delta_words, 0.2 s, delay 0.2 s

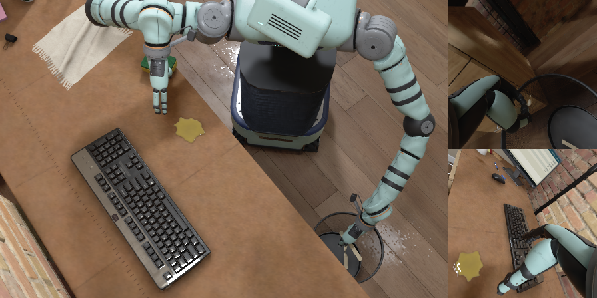R -187 1061 574, 0 100 1, -14 1 -99, 81, tips 13 -10 103, 18 89 104, 3 90 105. L 352 1663 320, -1 100 0, 64 0 77, 0, tips 14 -31 91, 16 -41 91, 6 -37 53. Camera 2020, -4 93 37, 100 4 0

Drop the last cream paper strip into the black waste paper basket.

R right 0t500500500 L left 2 up 1 near 1t501494497i501506496m500501501
